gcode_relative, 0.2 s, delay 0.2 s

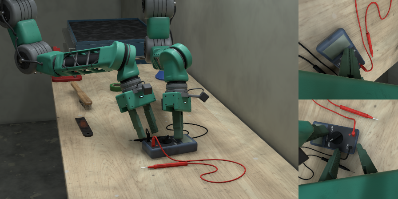R 396 105 50, 37 26 -89, 58 -82 0, 45. L 423 189 33, 41 -6 -91, 71 -61 36, 0. Camera 1702 -193 609, -92 21 -32, 22 97 0

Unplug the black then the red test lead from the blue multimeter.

T1 G91 G1 X3.0 Y-2.2 Z-2.7 A0.0 B0.0 C0.0 S15.0
T2 G91 G1 X-4.3 Y-0.2 Z-8.7 A0.0 B0.0 C0.0 S0.3
